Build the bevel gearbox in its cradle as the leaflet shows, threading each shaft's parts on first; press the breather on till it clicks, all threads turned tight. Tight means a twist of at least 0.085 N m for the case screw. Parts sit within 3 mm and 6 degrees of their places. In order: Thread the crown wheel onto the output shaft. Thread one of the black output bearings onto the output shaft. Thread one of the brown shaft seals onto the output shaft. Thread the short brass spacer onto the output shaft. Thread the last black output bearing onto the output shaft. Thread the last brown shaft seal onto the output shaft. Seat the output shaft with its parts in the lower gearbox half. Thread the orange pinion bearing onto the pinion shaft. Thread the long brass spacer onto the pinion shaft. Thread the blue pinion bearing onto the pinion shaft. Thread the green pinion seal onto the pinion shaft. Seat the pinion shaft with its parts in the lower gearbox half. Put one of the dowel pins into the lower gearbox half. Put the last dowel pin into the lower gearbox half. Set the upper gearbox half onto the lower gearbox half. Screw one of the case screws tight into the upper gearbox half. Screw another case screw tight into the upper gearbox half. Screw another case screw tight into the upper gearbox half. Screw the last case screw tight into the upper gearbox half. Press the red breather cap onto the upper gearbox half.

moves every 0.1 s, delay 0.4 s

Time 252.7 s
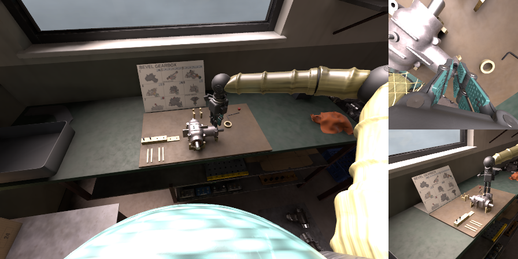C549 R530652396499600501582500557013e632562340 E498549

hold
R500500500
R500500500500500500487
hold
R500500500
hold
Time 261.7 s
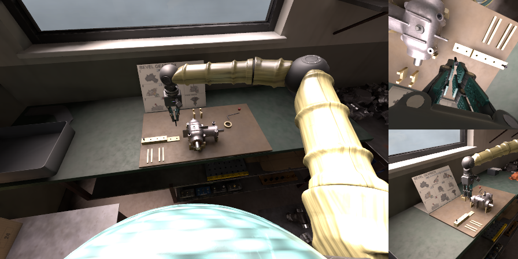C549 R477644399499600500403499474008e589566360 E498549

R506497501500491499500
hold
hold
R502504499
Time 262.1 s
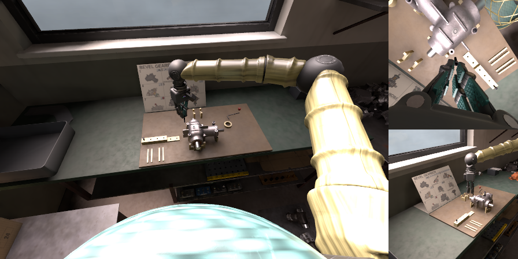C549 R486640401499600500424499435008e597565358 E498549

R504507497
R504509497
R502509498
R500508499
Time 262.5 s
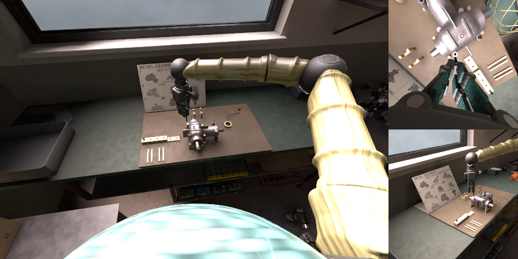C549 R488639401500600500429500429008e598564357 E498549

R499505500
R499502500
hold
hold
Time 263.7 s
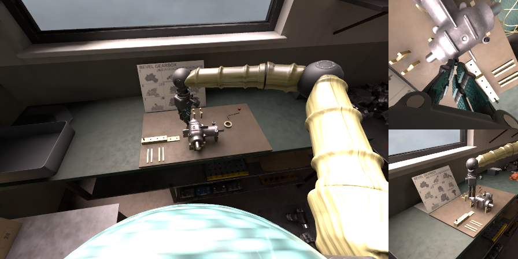C549 R489650400500600500429500430008e599569357 E498549

R499494500501501500500
R499488499501505500500
R499488498500516500500e502496499
R499492499500527500500e500499500
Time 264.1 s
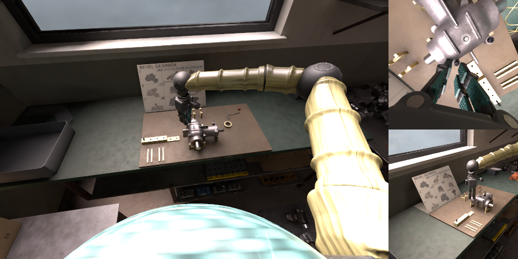C549 R489652400500600500429500430016e599570357 E498549

R499496500500535500500e500499500
R499499499500540500500e500498500
R499500498499541500500
R499500498500541500500
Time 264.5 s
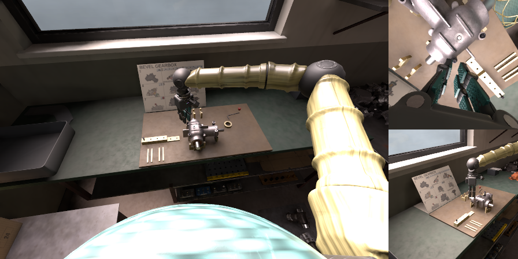C549 R489648400500600501418500443016e599568357 E498549

R500500499500541500500
R500500499500541500500e500501500
R499499499500541500500
R499500499500541500500
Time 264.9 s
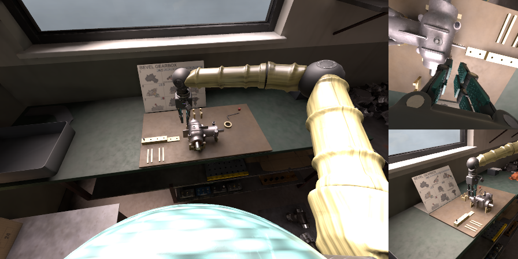C549 R489648399500600501400500500016e599568357 E498549

R499500499500541500500
R499500498500541500500e500500500
R499500499500541500500
R499500499500541501500
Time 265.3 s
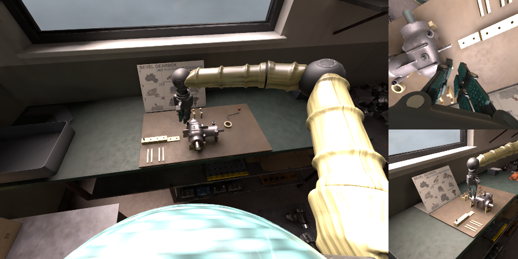C549 R488648399500600501419499559016e599567357 E498549

R499499499500541501500
R500500498500540500500e500500500
R499500498500532500500
R499501499500523500500
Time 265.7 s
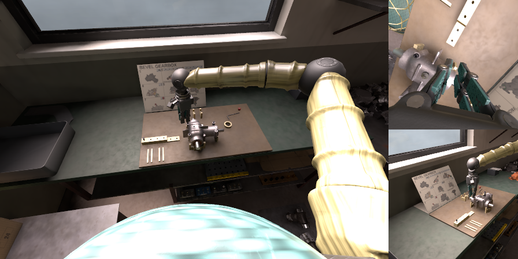C549 R488648398500600501470499595016e598567357 E498549

R500500500500512500500
hold
hold
R500500500500500500500
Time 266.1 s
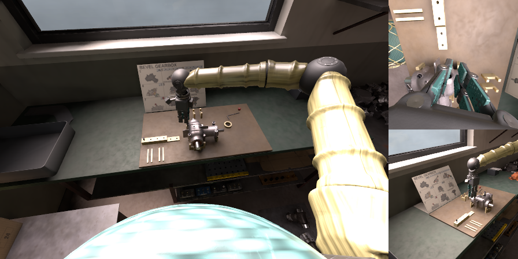C549 R488648398499600501523499597016e599566357 E498549

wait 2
R500504499
R500508499
R500510499
R500509500
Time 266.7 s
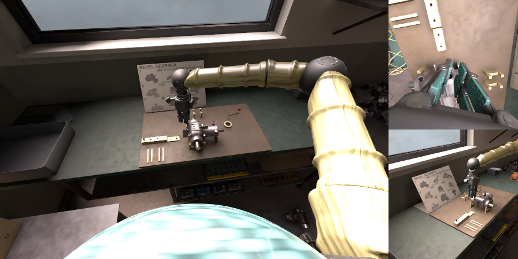C549 R488648398499600501530499595016e599566357 E498549

R500505500
hold
hold
R500500500500500500497
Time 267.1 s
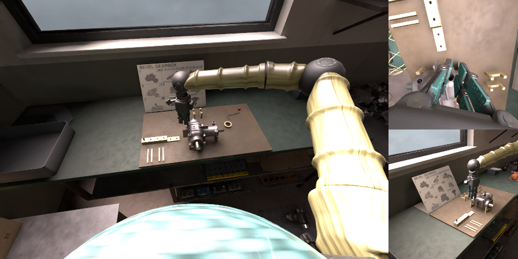C549 R488651398500600501530499595016e598567357 E498549

hold
R498500499
R494500498
R497500497
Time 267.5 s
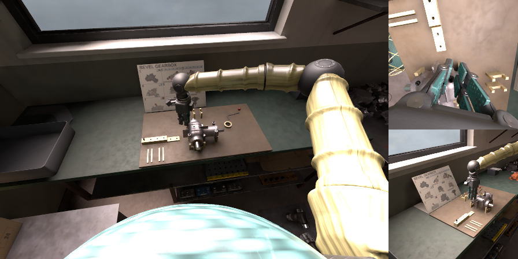C549 R488652398500600501530499595016e598568357 E498549

R506500495
R511500497
R509500502
R501501505
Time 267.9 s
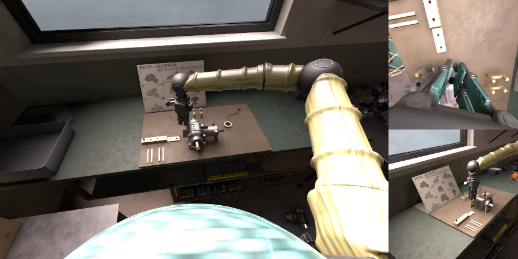C549 R487653397500600501530499595014e597568358 E498549

R492502506
R489502503
R491500498
R499500494e503502499
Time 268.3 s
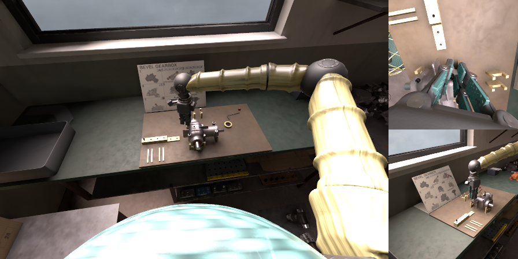C549 R490652398499600501530499595013e600567357 E498549

R509500493500500500500e512503496
R513500496
R509500502
R501501505
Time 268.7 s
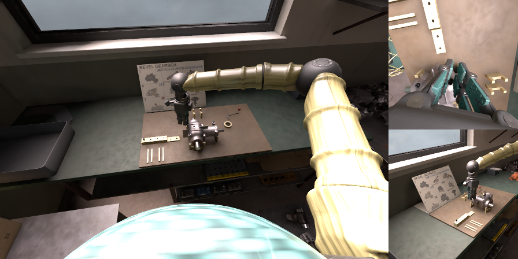C549 R487652398500600501530499595013e597567358 E498549

R493502506
R489501504
R491500498
R499500494
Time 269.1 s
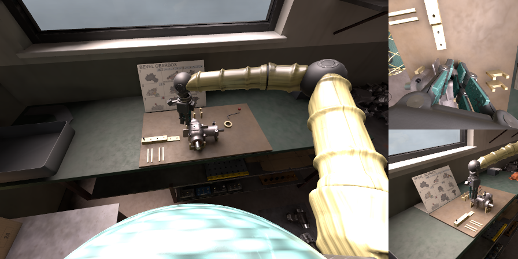C549 R490652398499600501530499595013e600568357 E498549

R509500493
R513500496
R510500502
R502501506
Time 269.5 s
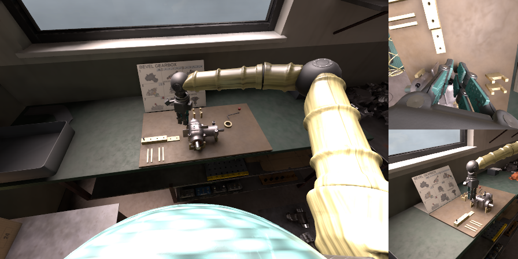C549 R487652398500600501530499595013e597568358 E498549

R493502506
R489501503
R491500498
R499500494
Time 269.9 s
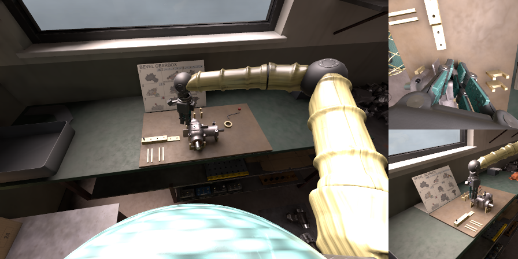C549 R490652398499600501530499595013e600567357 E498549

R509500493
R513500496
R509500502
R501501506
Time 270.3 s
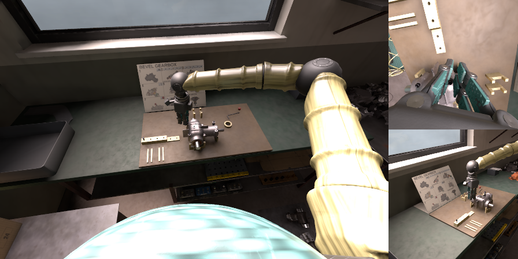C549 R487652398500600501530499595013e597567358 E498549

R493502506
R489501503e490506504
R491500498e495503502
R499500494
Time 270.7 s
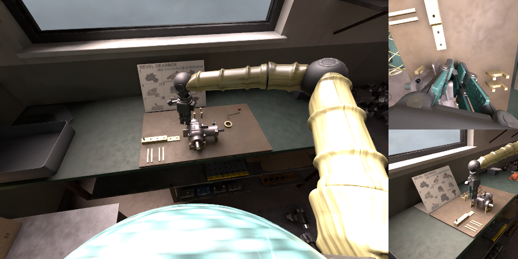C549 R490652398499600501530499595013e600567357 E498549

R510500492
R514500496
R510500502
R502501506
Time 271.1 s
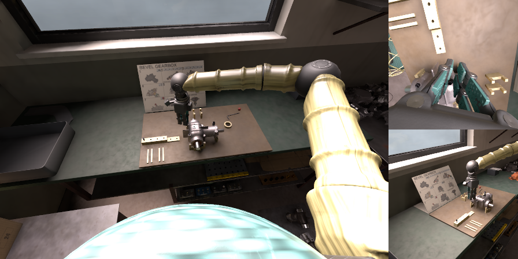C549 R486653397500600501530499595013e597568358 E498549

R493501507
R491501505
R496501500
R502502497
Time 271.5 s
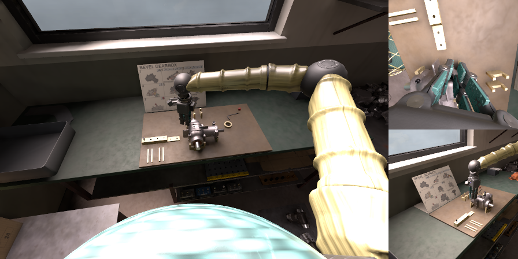C549 R490652398499600501530499596013e600568357 E498549

R503503498
hold
hold
R497502499
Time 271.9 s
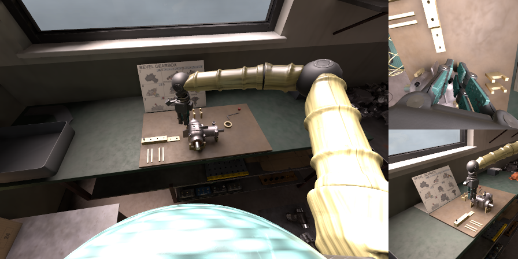C549 R488653398500600501530500595012e598568358 E498549

R495500497
R501500496
R508500495
R511500499
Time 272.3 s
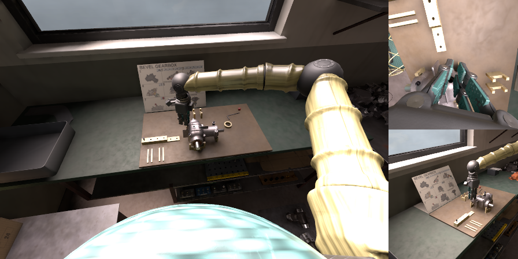C549 R488653398500600501530500595012e598568358 E498549

R507500504
R498501506
R490501505
R489501501
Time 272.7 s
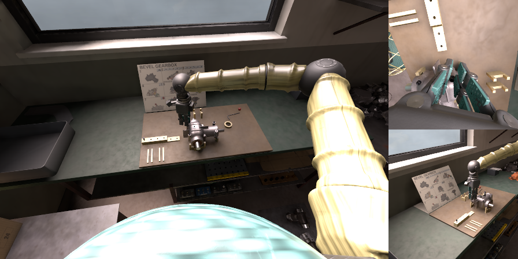C549 R489652397500600501530499596013e599567357 E498549

R494500496e498504501
R504500493
R512500494
R512500498
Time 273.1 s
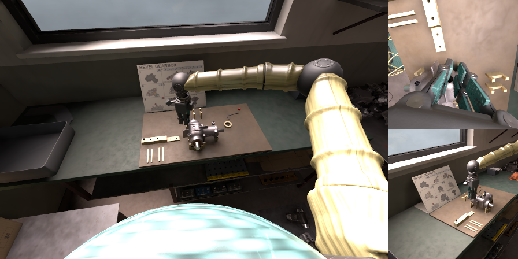C549 R487653398500600501530500595013e597567358 E498549

R505500504
R497501506
R490501505
R489501501
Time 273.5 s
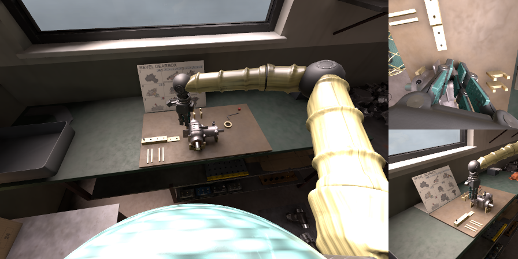C549 R489653397499600502529499596013e599568357 E498549

R494500496
R505500493
R513500494
R512500499
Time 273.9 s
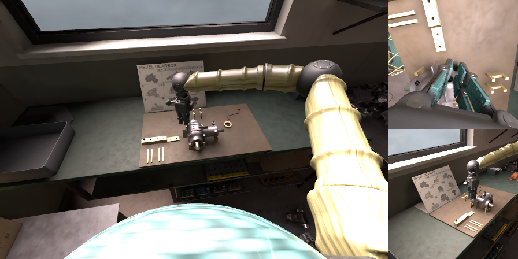C549 R487653398500600500530500595013e597568358 E498549

R505500504
R497501506
R490501505
R489501501
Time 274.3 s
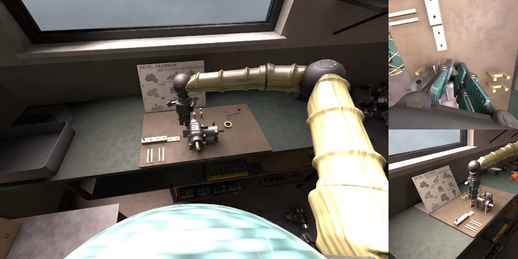C549 R489653397499600502529499596013e599568357 E498549

R494500496
R504500493
R513500494
R512500499
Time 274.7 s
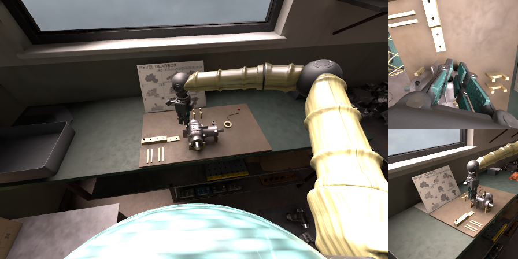C549 R487653398500600500530500595013e597568358 E498549

R505500504
R497501506
R490501506
R489501501e492505503
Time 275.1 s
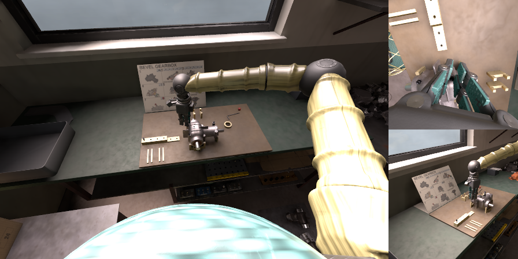C549 R489653397499600502530499596013e599567357 E498549

R495500496e500503500
R505500493
R512500494
R511500499
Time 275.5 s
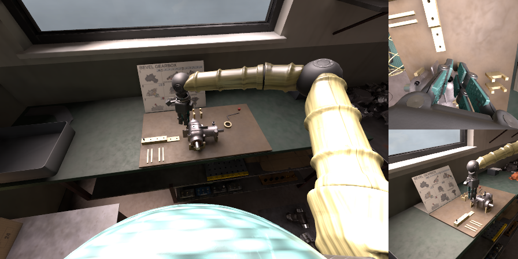C549 R487653399500600501530500595014e597568358 E498549

R505500504
R497502506
R490501505
R489501501
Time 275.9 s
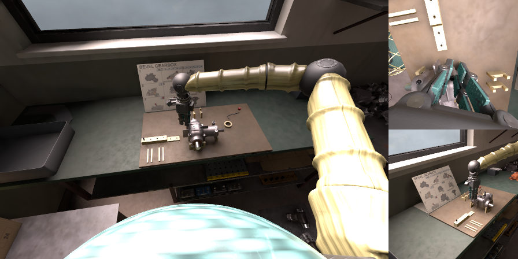C549 R489652397499600501530499596013e599567357 E498549

R494500496
R504500493
R512500494
R512500499
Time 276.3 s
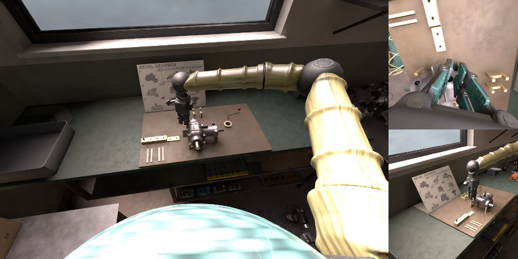C549 R487652398500600500530500595013e597567358 E498549

R505500504
R497501506
R490501505
R489501501
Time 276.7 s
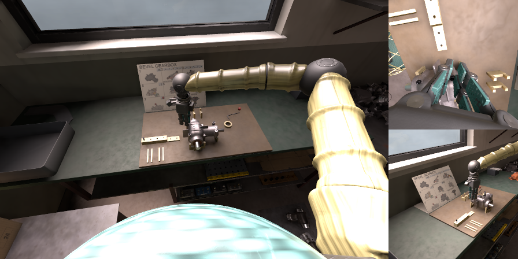C549 R489652397499600502529499596013e599567357 E498549

R494501496
R505501493
R512500494e513504496
R512500499e510505497
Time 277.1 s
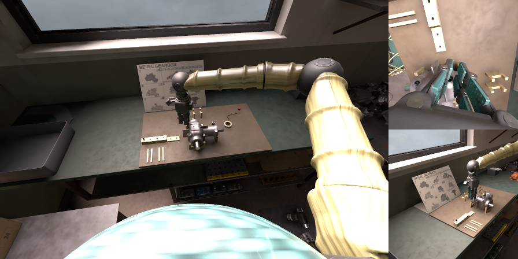C549 R487652398500600501530500595013e597567358 E498549

R505500504e503501499
R497501506
R490501506
R490501501
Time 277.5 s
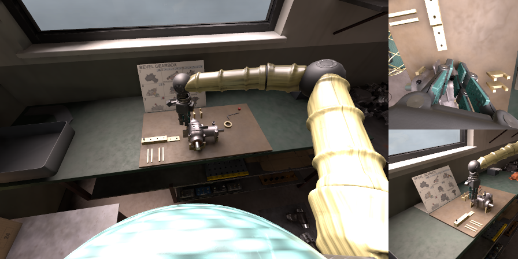C549 R489652397499600501530499596013e599568357 E498549

R495501496
R504500493
R512500494
R512500499
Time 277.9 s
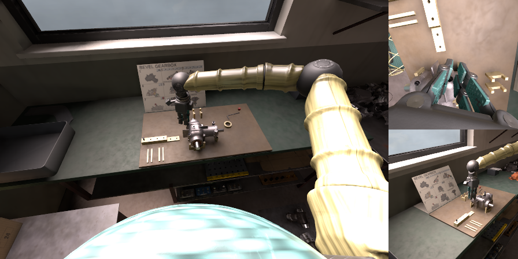C549 R487652399500600500530500595013e597568358 E498549

R508500504
R498501506
R490501506
R489501501
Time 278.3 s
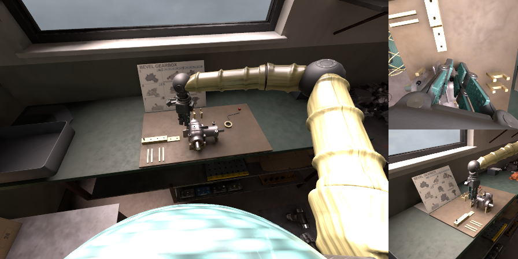C549 R489652397499600501530499596013e599568357 E498549

R494500496
R505500493
R512500494
R513500499
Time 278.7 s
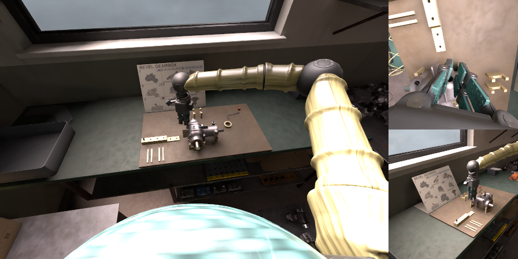C549 R487652398499600500530500595013e597568358 E498549

R508500504
R498501506
R490501505500498499500
R492501500500485500500e495504502
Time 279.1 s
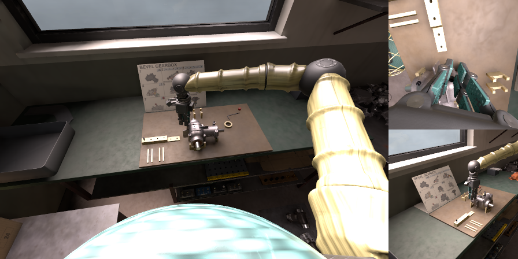C549 R489652397499600501530499596013e599567357 E498549

R499500494501472500500e504505499
R503500491501467500500e506500498
R502501493500469500500e503500499
R500500496500481500500
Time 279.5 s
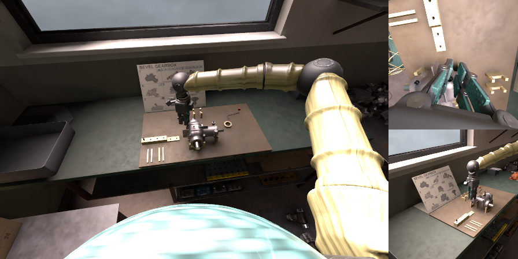C549 R487652398500600500525500597014e597567358 E498549

R500501499500493500500
hold
hold
hold
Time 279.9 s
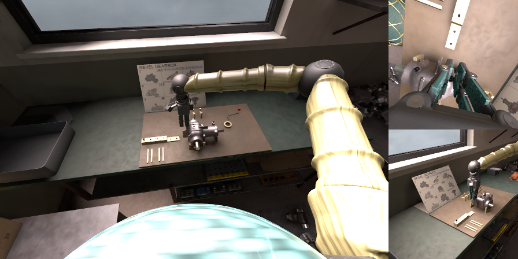C549 R488653395500600501481499598013e599568358 E498549

R500501500500500500487
hold
hold
hold
hold
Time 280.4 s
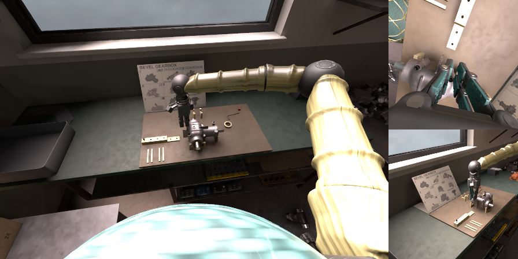C549 R488653395500600501478499597013e599568357 E498549

hold
R500500503500520500500
R500500506500536500500
R500500505500526500500
R500501502500509500500
R500501500500502500500
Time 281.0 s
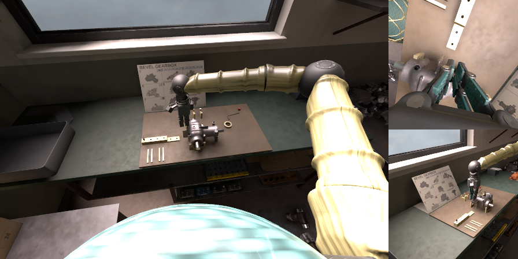C549 R488653395500600501478499597008e599568357 E498549

hold
R500501500500504500500
R501501503500520500500e500502500
R502501506500533500500
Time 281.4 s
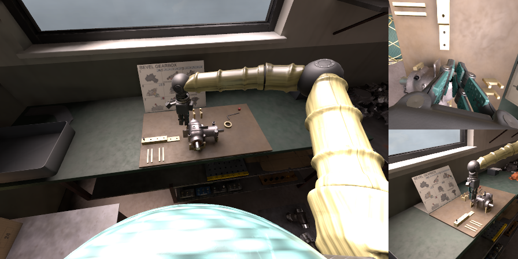C549 R488653397500600501512499599008e598568358 E498549

R502501504500525500500
hold
hold
R500501500500501500500
